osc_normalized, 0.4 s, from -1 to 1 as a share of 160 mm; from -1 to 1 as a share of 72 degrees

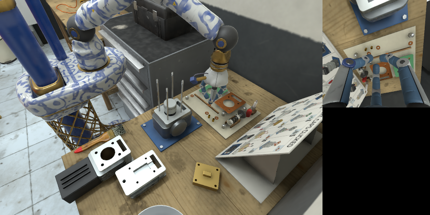R 368 -503 113, 0 0 -100, 74 67 0, 19, tips 0 -17 147, 15 9 146, -15 8 146. Base. Camera -74 -826 622, 36 58 -73, 82 -56 -4

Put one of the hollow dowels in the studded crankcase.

[-0.042, -0.090, -0.193, -0.001, 0.003, -0.050, 0.73, 0.000, 0.000, 0.000, 0.000, 0.000, 0.000, 0.000, 0.000, 0.000, 0.000, 0.000, 0.000]
